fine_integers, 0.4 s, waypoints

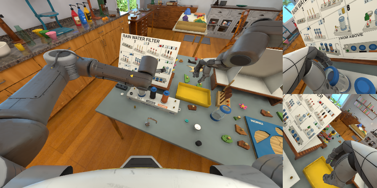R 540 -320 242, 0 0 -100, 100 0 0, 30, tips 15 27 134, 26 74 136, 7 73 135, -11 43 71. L 591 -9 148, 0 0 -100, -94 -35 0, 64, tips 12 -11 134, 26 -91 136, 7 -91 136, -11 -43 71. Base. Head 0 50. Camera 132 -2 592, 64 0 -77, 0 -100 0
54038,-32016,24213,22194,22216,59,2980,1477,2741,13399,2558,7353,13569,673,7329,13522,-1098,4335,7123,59143,-854,14813,25781,-17929,-49,6354,1210,-1106,13400,2596,-9109,13596,663,-9051,13570,-1065,-4335,7136,0,0,0,-13,8741

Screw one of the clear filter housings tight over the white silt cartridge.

54044,-32039,24203,22200,22220,63,2999,1421,2667,13400,2560,7348,13571,671,7333,13519,-1100,4329,7078,59144,-864,14724,25782,-17932,-47,5505,1249,-1247,13404,2594,-8535,13596,660,-8145,13560,-1064,-4334,7144,-7,-7,2,-10,8741
